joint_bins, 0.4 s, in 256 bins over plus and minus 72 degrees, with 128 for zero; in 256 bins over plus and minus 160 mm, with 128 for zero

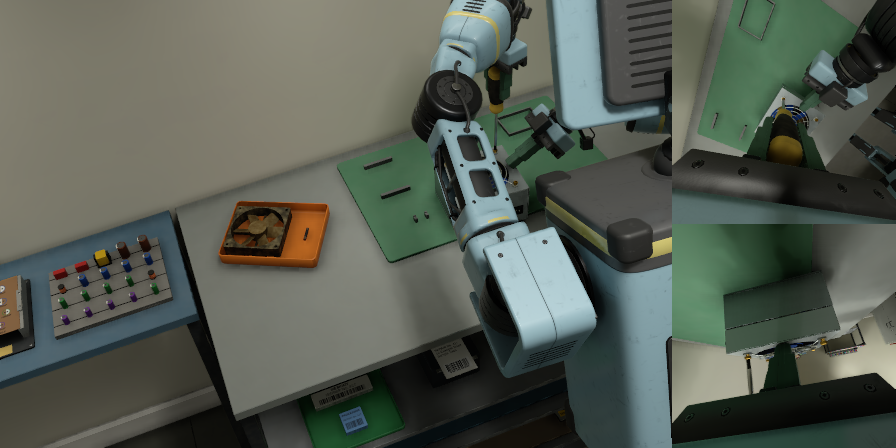R joints 86 25 -69 82 102 -54 -48, 553 21 113, 2 80 -59, -100 2 0, 0. L joints 130 2 -103 48 -68 92 -27, 609 35 267, 0 -1 -100, -95 -31 0, 31. Torso joints 440. Base. Camera -571 575 1235, 69 -10 -71, -26 -96 -13

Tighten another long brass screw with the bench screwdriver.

128 128 128 128 128 128 128 0 125 130 136 131 121 131 40 0 128 128 128 128
